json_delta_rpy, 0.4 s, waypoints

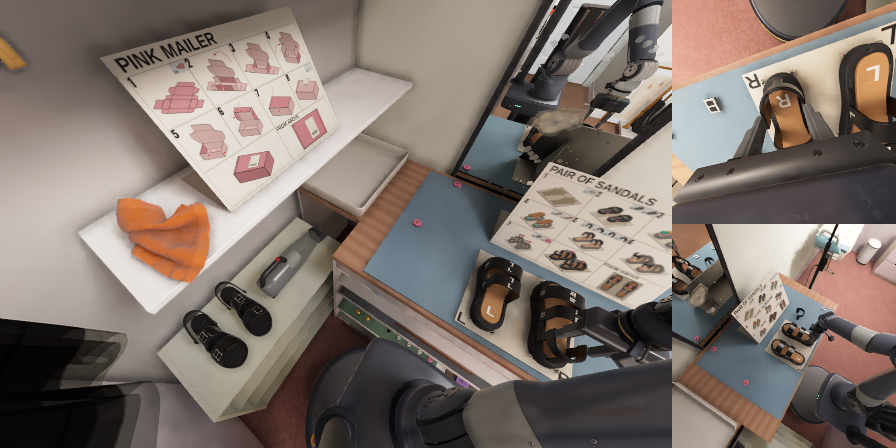R 396 -215 123, 1 0 -100, 1 100 0, 55. Base. Camera 1 195 707, 49 34 -80, 58 -82 0

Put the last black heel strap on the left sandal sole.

{"arm": {"position": {"x": 3.3, "y": -2.3, "z": 10.2}, "rotation": {"roll": 0.0, "pitch": 0.0, "yaw": 0.5}, "grip": 0.72}, "base": {"forward": 0.0, "left": 0.1, "turn_left": 0.0}}
